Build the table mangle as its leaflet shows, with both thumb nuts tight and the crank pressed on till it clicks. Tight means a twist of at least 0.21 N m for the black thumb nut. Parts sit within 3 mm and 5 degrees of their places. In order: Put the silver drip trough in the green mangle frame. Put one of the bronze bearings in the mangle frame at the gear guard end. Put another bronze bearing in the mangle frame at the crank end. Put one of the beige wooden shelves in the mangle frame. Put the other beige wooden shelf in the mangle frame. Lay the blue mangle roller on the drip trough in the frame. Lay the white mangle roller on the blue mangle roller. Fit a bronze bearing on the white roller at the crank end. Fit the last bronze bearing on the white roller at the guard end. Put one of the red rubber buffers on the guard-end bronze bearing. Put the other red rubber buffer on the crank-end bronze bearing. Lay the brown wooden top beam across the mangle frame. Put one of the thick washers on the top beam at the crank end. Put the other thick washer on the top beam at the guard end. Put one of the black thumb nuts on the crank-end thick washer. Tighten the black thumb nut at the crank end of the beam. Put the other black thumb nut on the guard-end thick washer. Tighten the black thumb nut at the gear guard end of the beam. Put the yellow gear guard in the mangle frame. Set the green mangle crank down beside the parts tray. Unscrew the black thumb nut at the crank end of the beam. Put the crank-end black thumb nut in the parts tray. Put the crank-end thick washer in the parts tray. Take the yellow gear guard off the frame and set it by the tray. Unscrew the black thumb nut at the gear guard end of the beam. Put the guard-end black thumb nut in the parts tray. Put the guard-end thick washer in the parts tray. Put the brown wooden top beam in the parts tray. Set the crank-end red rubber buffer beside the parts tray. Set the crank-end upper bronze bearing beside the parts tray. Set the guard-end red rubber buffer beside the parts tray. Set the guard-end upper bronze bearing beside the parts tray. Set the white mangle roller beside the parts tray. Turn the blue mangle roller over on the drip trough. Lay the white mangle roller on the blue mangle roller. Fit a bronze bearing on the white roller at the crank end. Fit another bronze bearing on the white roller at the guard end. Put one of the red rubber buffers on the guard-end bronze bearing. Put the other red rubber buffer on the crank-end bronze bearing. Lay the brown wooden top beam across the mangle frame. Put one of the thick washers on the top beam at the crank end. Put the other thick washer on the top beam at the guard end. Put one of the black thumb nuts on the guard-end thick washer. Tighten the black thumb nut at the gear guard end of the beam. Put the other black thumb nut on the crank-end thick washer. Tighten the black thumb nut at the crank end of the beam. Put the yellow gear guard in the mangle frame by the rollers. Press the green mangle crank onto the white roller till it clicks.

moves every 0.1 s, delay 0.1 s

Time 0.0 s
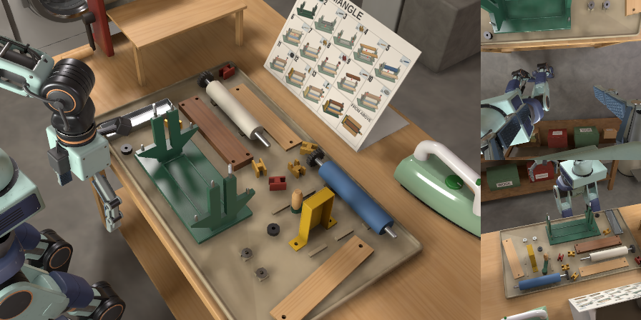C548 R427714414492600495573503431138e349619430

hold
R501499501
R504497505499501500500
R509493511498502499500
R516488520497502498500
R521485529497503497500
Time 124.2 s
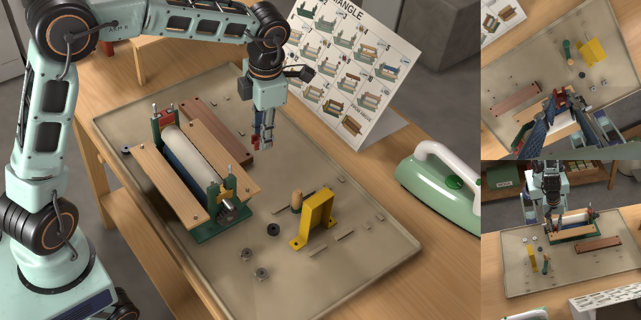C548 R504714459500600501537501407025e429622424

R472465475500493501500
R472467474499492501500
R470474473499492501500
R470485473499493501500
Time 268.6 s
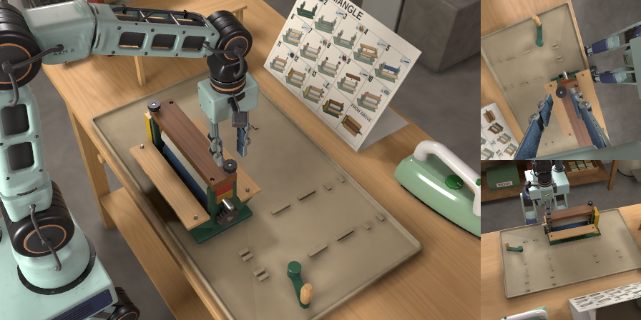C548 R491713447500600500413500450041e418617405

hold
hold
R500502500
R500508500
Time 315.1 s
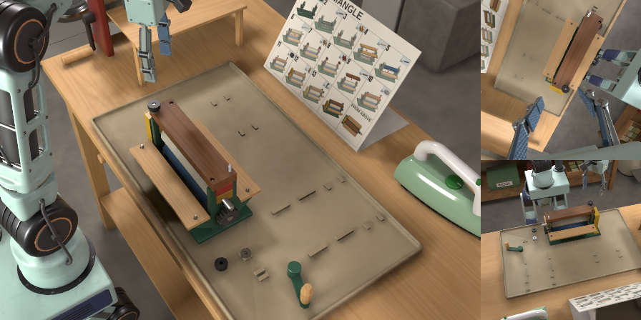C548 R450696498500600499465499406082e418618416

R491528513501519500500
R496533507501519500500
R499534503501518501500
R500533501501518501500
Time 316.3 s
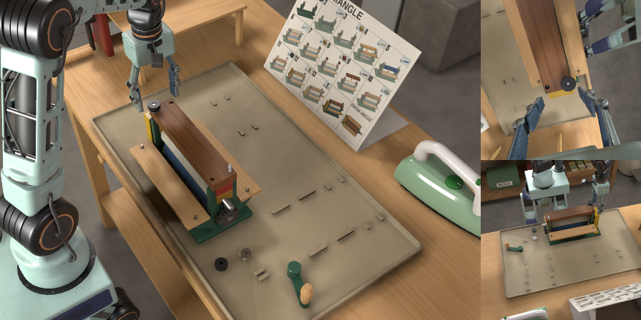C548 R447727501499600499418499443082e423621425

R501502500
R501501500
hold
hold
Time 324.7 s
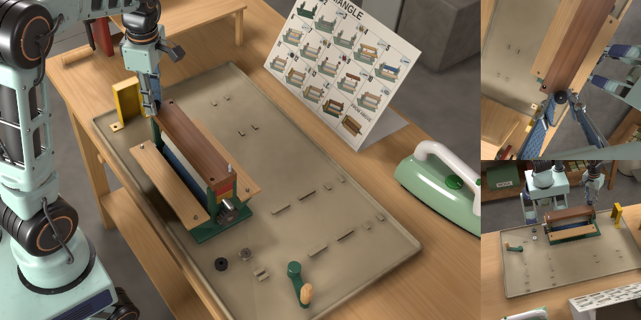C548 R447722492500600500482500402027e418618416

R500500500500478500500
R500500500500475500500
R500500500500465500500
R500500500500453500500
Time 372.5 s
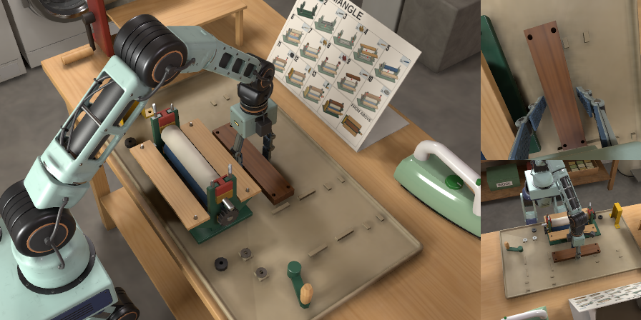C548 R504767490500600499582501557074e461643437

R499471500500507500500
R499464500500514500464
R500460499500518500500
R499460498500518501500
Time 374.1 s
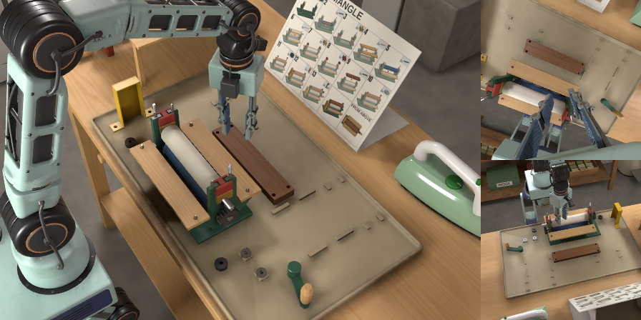C548 R494714463500600501593500464038e425618411

R488479467499518501500
R488485467500519501500
R489502470500519500500
R491519475499518500500
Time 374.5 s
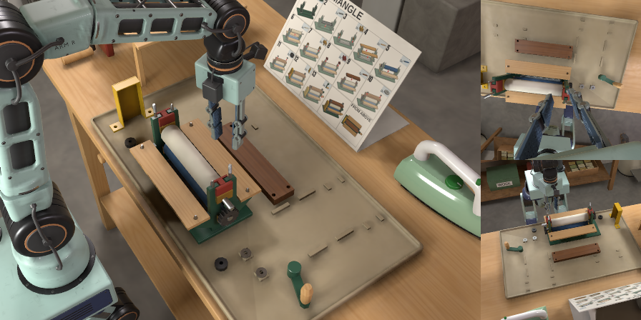C548 R489706449500600501579501439038e414616404

R495529485499516501500
R498532494499515501500
R500527499499512500500
R500520500500509500500
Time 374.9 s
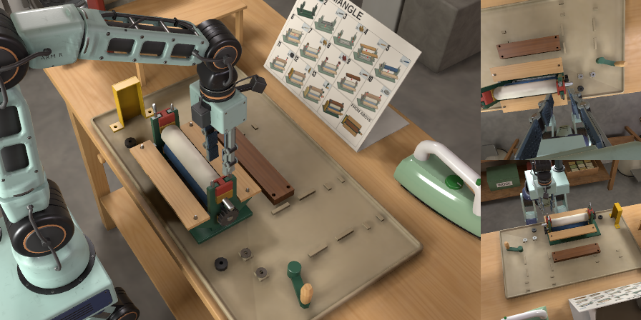C548 R487720443499600500561500421038e416616404

R500513500
R500508500500502500500
R500504500
R500502500
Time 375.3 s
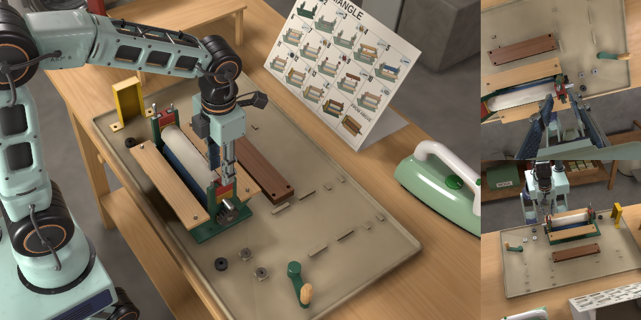C548 R487724443499600500557500418038e417617405

R500501500
hold
hold
R500508500
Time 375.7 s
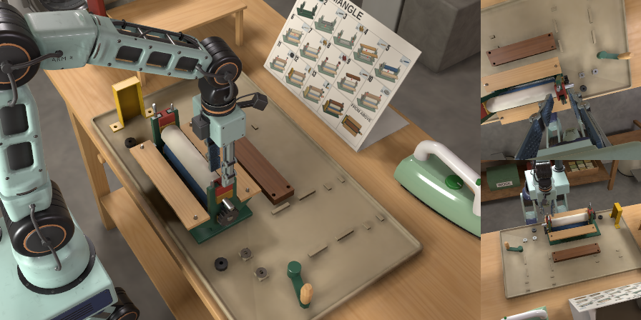C548 R487724443499600500557500418038e417617405

R500516500
R500519500500501500500
R500517500
R500512500
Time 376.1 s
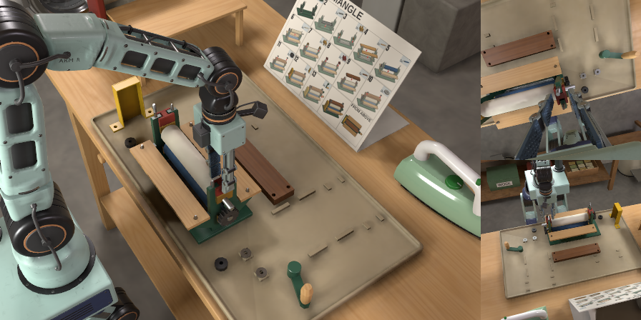C548 R487731443499600500556500417038e421617407

R501507500
hold
R500502500
R500501500500500500462
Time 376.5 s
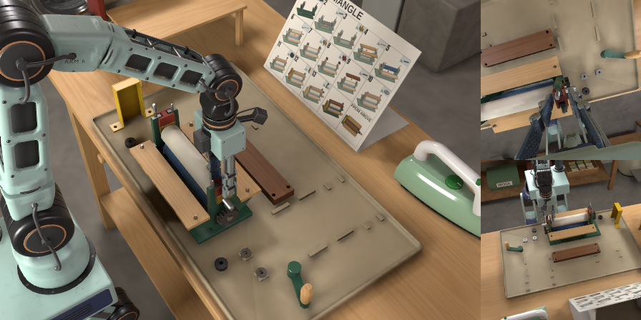C548 R487733443499600500556500417038e422617407

hold
hold
hold
hold
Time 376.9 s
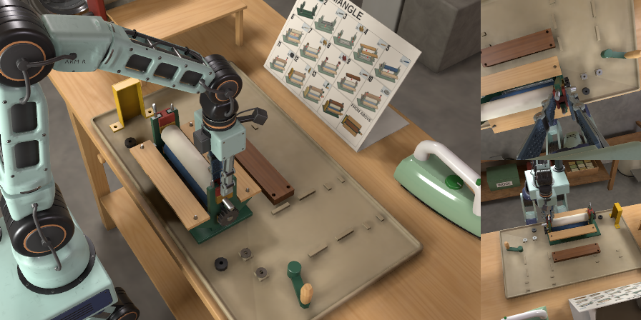C548 R487733443499600500556500417025e422617407

hold
R500499500
R500495500
R500489500
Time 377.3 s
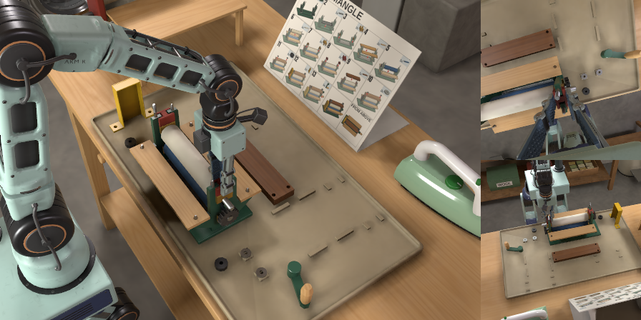C548 R487733443499600500556500417025e421617407

R499482500
R499476500
R500467500
R501459500
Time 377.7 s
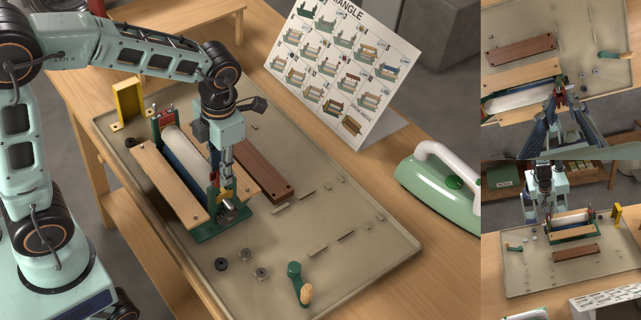C548 R487720443500600500556500417025e416616405

R504454498
R510458496
R521486493
R531518491
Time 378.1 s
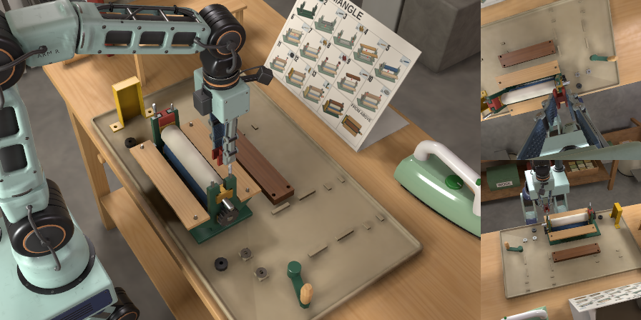C548 R493709441499600500556500417025e415616404

R535537490
R532542490
R529543490
R528544491
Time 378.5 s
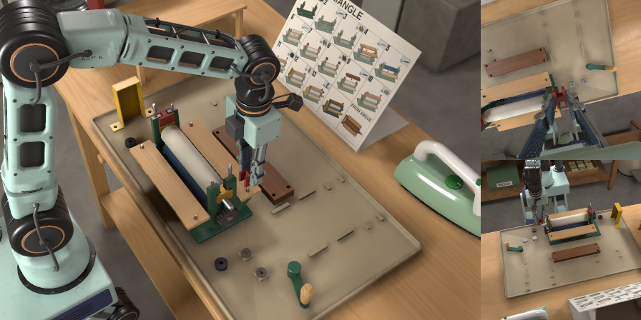C548 R507727437498600500556501417025e431619410

R526546492
R523548493
R518550494
R513550496
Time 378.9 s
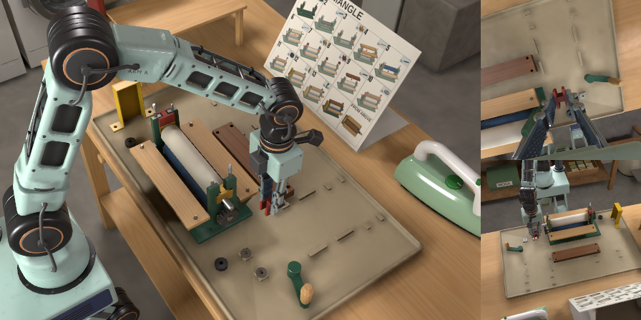C548 R515745435498600500556501417025e446626414

R507548497
R503543498
R500534499
R500525500
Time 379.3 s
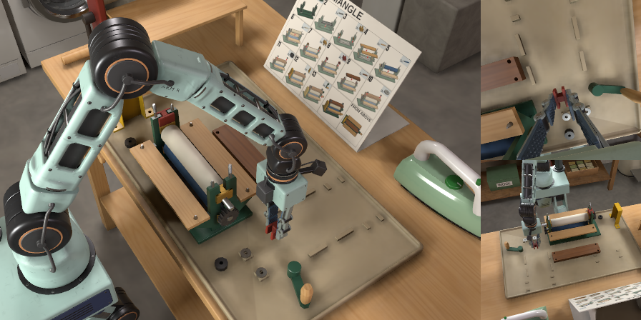C548 R517763434499600500556501417025e456632417

R500516501
R500509500
R499504500
R500503500
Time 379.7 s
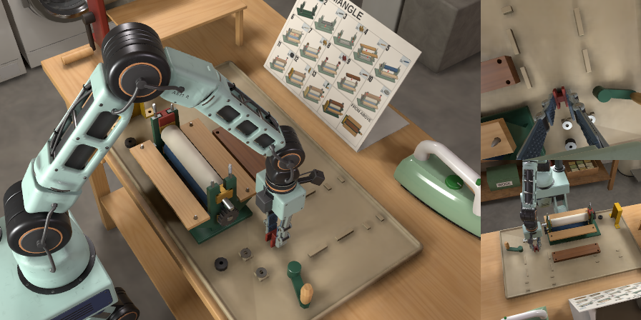C548 R517768434499600500556501417025e459634418

hold
hold
R500501500500500500515
R500501500500500500513
hold
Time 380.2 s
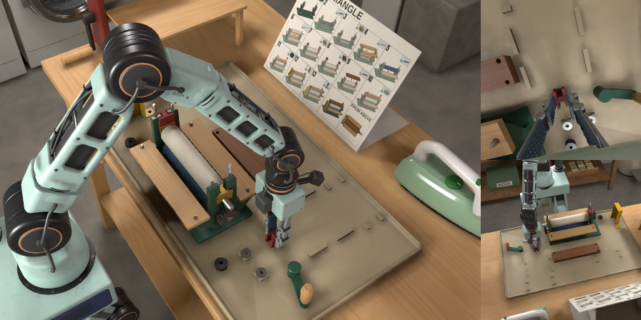C548 R517768434499600500556501417035e459634418

hold
R500498500
R500490500
R500481500500501500500
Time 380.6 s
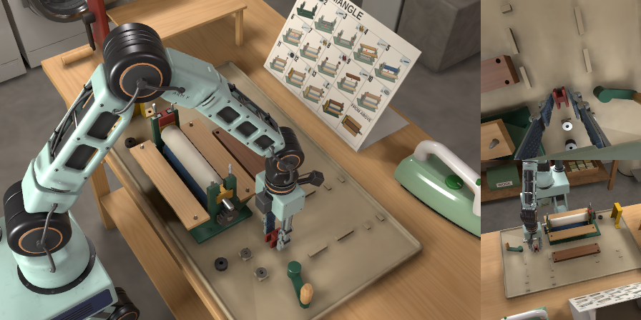C548 R517768434499600500556501417038e458633418

R500477500500507501500
R500478500499514501512
R500480500499518502500
R500479500499519502500
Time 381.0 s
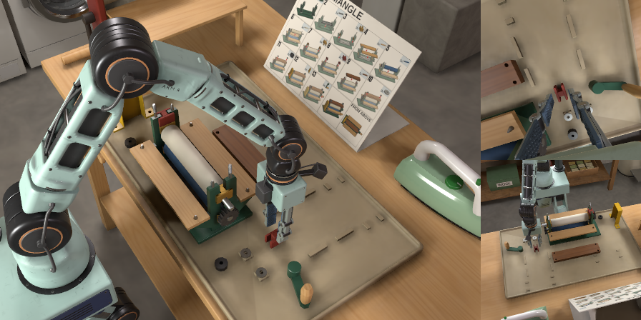C548 R517758434498600499544500410040e453630418

R500479500499518502500
R499478500500518502500
R498479501500518502500
R498479500500519503500
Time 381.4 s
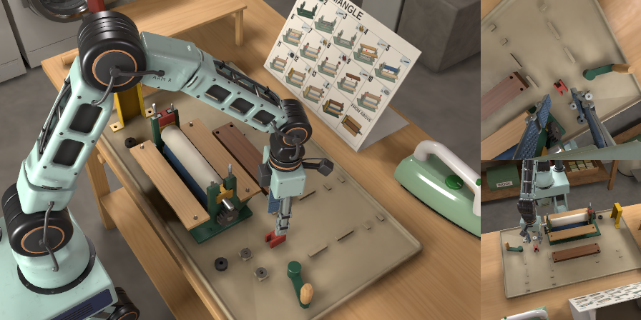C548 R517748434495600500514500401050e449628418

R497479501500518503500
R495479501500518502500
R492480502500518502500
R490482502500519503500
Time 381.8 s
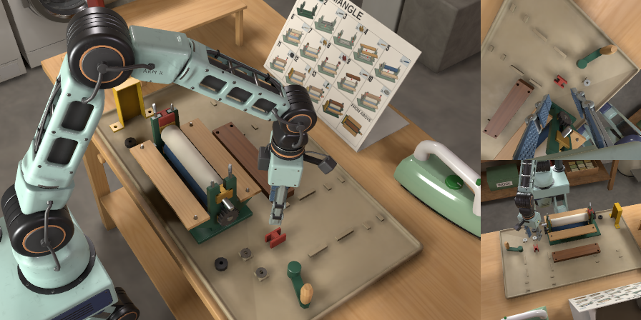C548 R514739435492600502486500401050e445626417

R488484502500518503500
R485485502501518502500
R483487503501518502500
R481490504501519502500
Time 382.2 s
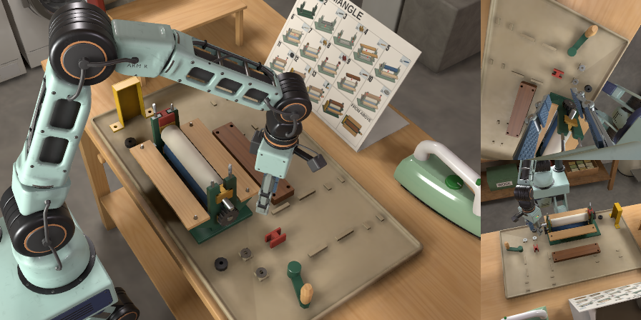C548 R508732436489599505460500408050e439623415

R480493504501519502500
R479494503501518503500
R479495504501518503500
R480495504502518502500
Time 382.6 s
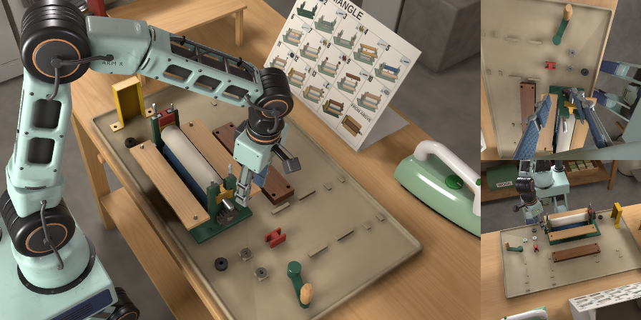C548 R501729437489599509439500421050e431620412

R481495504502516501500
R483496503501515502500
R487497503501512502500
R491499502501508501500
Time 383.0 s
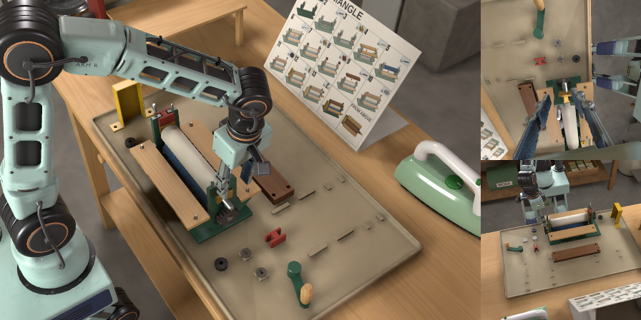C548 R492727439489598514420500440050e424618408

R493500501501504500500
R495502501500502501500
hold
R500502500
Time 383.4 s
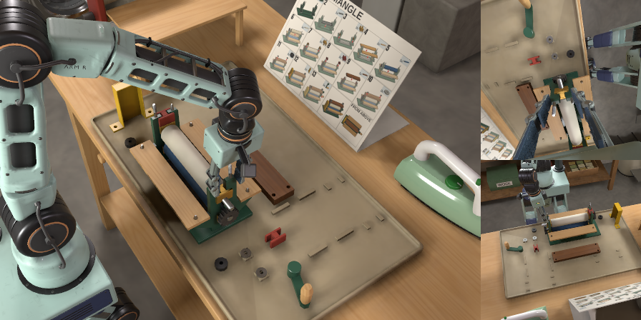C548 R490728439489598515418499443050e423617407

hold
hold
hold
R500509499
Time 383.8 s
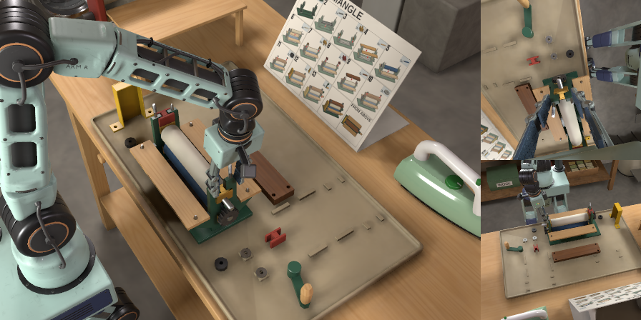C548 R490728439489598515418499443050e423617407

R500517498
R500521499
R500520500500500499500
R500514501
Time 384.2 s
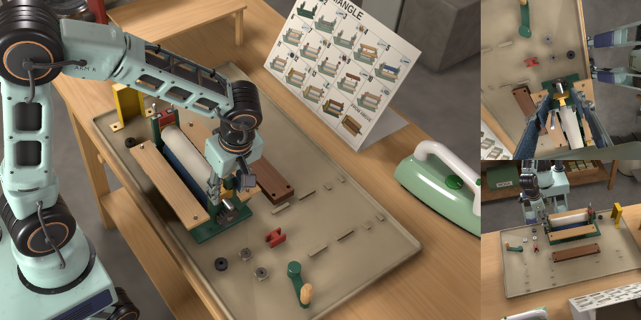C548 R490737439489598515418500443050e427618409

R499509500
R500504500
R500502500
hold
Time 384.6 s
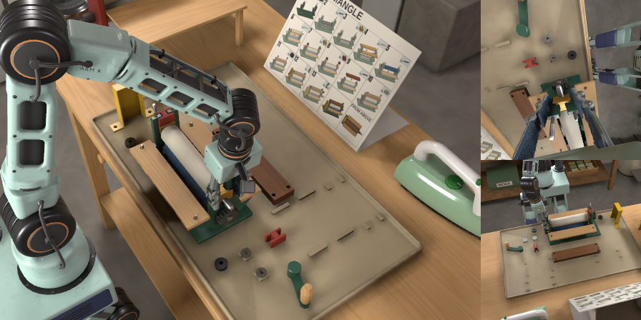C548 R490739439490598515418500443050e428619410

R500501500500500500460
R500500500500500500460
R500500500500500500460
R500500500500500500460
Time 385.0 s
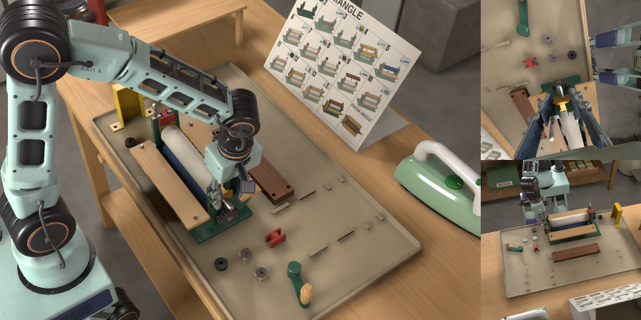C548 R490739439490598515418500443040e428619410

hold
hold
R500497500
R500493500
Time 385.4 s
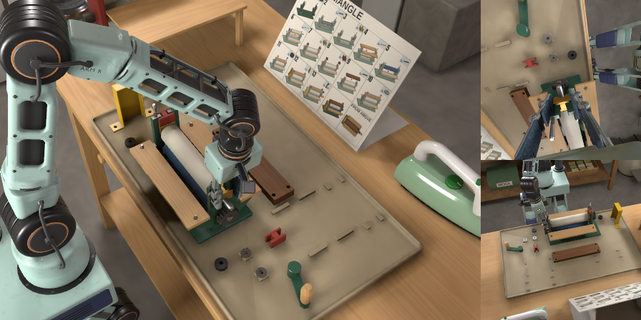C548 R490739439490598515418500443039e428619410

R500486500
R499481500
R499478500
R499478500
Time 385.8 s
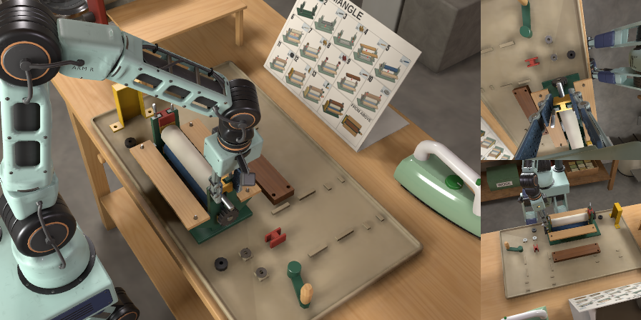C548 R490730439490598514418500443039e424618408

R499476500
R500471500
R501464500
R502455500
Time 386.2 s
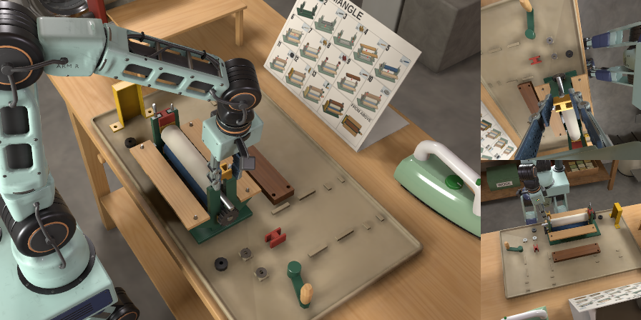C548 R490716439490598514418500443039e419617404

R510460501
R524475502
R535499503
R538521504
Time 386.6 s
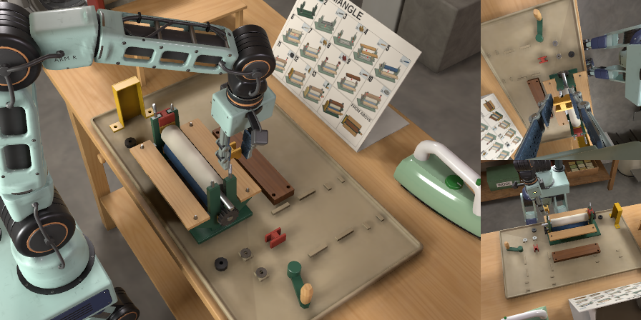C548 R501709440489598514418499443039e424618407

R537534503
R537538503
R537539503
R536539503
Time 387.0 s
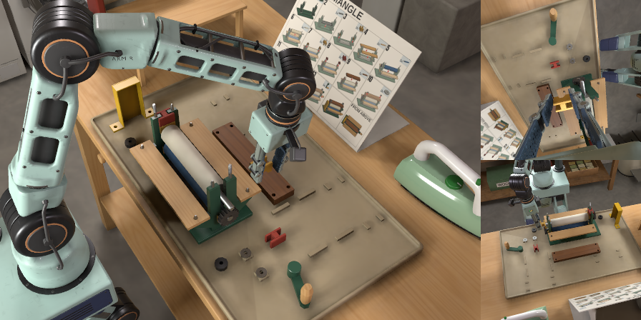C548 R517725441489598514418499443039e441624416

R535539503
R535540502
R532542502
R527545502
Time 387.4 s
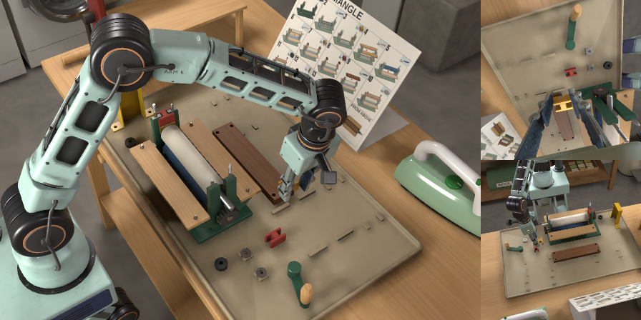C548 R529740442488598515418499443039e458634422

R520545502
R514544501
R508537501
R503527500
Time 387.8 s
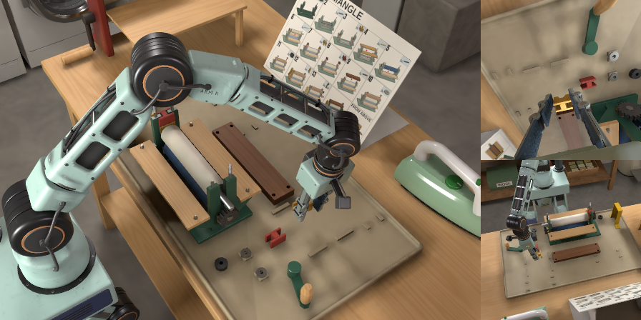C548 R536759443489598515418499443039e468644425

R500518500
R500510500
R500506500
R500503500
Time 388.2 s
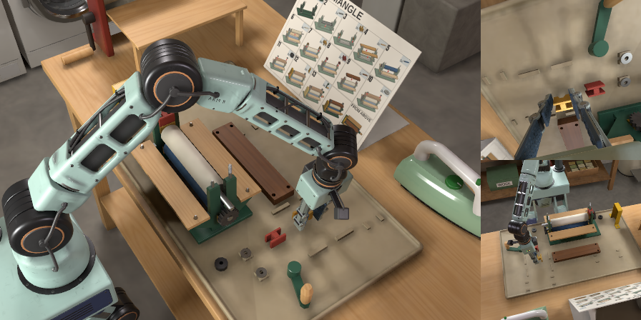C548 R536765443490598515418500443039e470646425

R500501500
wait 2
R500501500
R500503500
R500504500
